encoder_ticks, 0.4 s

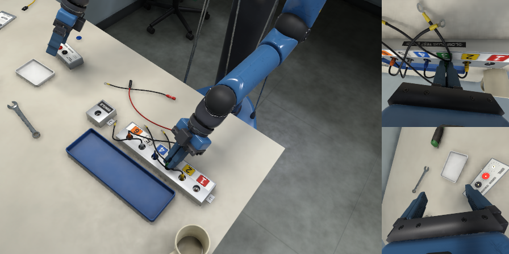R joints 22 -4 109 0 -69 -143, 502 -384 130, 54 -21 -82, -75 -56 -35, 94. L joints -7 4 84 10 -48 -15, 587 121 52, 61 -21 -77, 32 95 0, 8. Torso joints 751. Camera 905 326 779, -51 -26 -82, -56 83 9
2296,1998,3284,2049,1263,418,94,1964,2089,3000,2159,1498,1875,8,751

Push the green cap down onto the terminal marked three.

2296,1998,3285,2049,1263,419,94,1951,2156,2977,2102,1299,1921,0,750
